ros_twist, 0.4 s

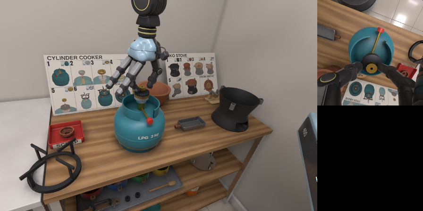R 696 -3 272, 0 0 -100, 31 95 0, 36, tips 0 -31 175, 30 122 159, 0 28 178, -30 125 157. Camera 363 493 552, 39 -76 -52, -85 -52 11

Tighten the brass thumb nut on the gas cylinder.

twist: {linear: {x: -0.001, y: 0.000, z: 0.003}, angular: {x: -0.01, y: 0.00, z: 1.74}}
gripper: {position: 0.036}
thumb: {thumb_x: 0.000, thumb_y: 0.000, thumb_z: 0.000}
index: {index_x: 0.000, index_y: 0.000, index_z: 0.000}
middle: {middle_x: 0.000, middle_y: 0.000, middle_z: 0.000}
ring: {ring_x: 0.000, ring_y: 0.000, ring_z: 0.000}
